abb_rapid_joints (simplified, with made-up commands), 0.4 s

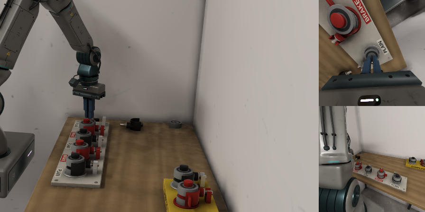R joints -25 18 26 122 -11 36 -7, 342 319 56, 5 9 -99, -91 42 0, 6. Torso joints 464. Camera 534 -1404 543, 4 97 -24, 100 -2 8
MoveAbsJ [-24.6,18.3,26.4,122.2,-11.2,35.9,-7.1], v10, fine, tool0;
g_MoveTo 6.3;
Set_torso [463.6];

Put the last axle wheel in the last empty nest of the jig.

MoveAbsJ [-24.7,18.3,26.4,122.2,-11.2,35.9,-7.1], v10, fine, tool0;
g_MoveTo 24.3;
